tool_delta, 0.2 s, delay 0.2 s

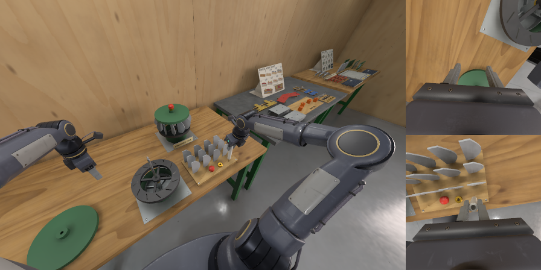R 152 536 504, -13 97 23, 87 0 50, 19. L -455 495 323, 1 100 0, 78 -1 -63, 60. Base. Camera 672, 0 66 75, 100 0 0

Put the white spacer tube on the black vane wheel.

R527425436501500495481 L500500500 B500500500
